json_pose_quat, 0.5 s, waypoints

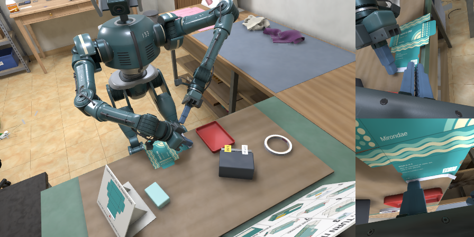R 608 18 25, 1 65 -76, -100 -1 -3, 0. L 513 38 56, 44 -71 -54, -73 6 -68, 4. Base. Camera 1166 -223 693, -70 26 -66, 42 90 -9
{"right": {"position": [0.608, 0.018, 0.025], "rotation": [0.254, -0.669, 0.656, 0.239], "gripper": 0.000}, "left": {"position": [0.513, 0.038, 0.056], "rotation": [0.019, 0.493, -0.727, 0.478], "gripper": 0.004}, "base": [0.000, 0.000, 0.000]}

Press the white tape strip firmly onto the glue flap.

{"right": {"position": [0.607, 0.019, 0.012], "rotation": [0.252, -0.671, 0.657, 0.234]}, "left": {"position": [0.531, 0.037, 0.058], "rotation": [-0.063, 0.160, -0.864, 0.474], "gripper": 0.007}}
